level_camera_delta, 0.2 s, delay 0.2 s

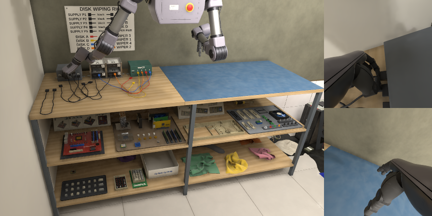R 306 549 1936, 0 100 0, 8 0 100, 96, tips 15 -12 123, 26 105 124, 5 106 125, -16 106 122, -40 102 103. L -644 707 1712, -9 98 17, 82 -2 57, 0, tips 15 -39 108, 21 -51 110, 5 -45 64, -12 -43 57, -28 -40 52. Base. Camera 736, 2 47 88, 100 -3 0

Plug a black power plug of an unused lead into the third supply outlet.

R500499502500500500500 L499497512501500500500t502492496i499509495m500500500r500500499l500499499
